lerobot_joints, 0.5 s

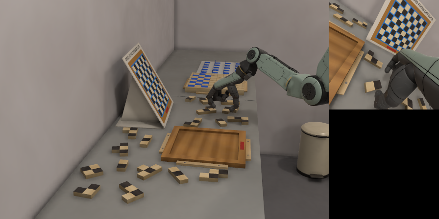R joints 66 20 83 25 -74 -42, 415 -509 75, 2 -1 -100, 91 -42 2, 38, tips 20 16 141, 21 94 140, 8 52 90, -13 48 79. Torso joints 785. Base. Camera 693 1118 660, -2 -94 -34, -100 2 0
{"j1.pos": 65.8, "j2.pos": 20.2, "j3.pos": 83.0, "j4.pos": 24.7, "j5.pos": -73.8, "j6.pos": -41.6, "grip.pos": 33, "thumb_x.pos": 20.3, "thumb_y.pos": 16.2, "thumb_z.pos": 141.1, "index_x.pos": 20.5, "index_y.pos": 94.4, "index_z.pos": 140.3, "middle_x.pos": 7.8, "middle_y.pos": 52.4, "middle_z.pos": 89.6, "ring_x.pos": -13.5, "ring_y.pos": 48.2, "ring_z.pos": 79.4, "t1.pos": 785.0, "forward.pos": 0.0, "left.pos": 0.0, "turn_left.pos": 0.0}

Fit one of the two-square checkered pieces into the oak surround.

{"j1.pos": 68.8, "j2.pos": 31.6, "j3.pos": 59.8, "j4.pos": 38.1, "j5.pos": -83.2, "j6.pos": -79.3, "grip.pos": 20, "thumb_x.pos": 22.3, "thumb_y.pos": 26.4, "thumb_z.pos": 128.9, "index_x.pos": 22.4, "index_y.pos": 85.4, "index_z.pos": 130.6, "middle_x.pos": 7.9, "middle_y.pos": 52.4, "middle_z.pos": 89.7, "ring_x.pos": -13.5, "ring_y.pos": 48.2, "ring_z.pos": 79.5, "t1.pos": 785.0, "forward.pos": 0.0, "left.pos": 0.0, "turn_left.pos": 0.0}
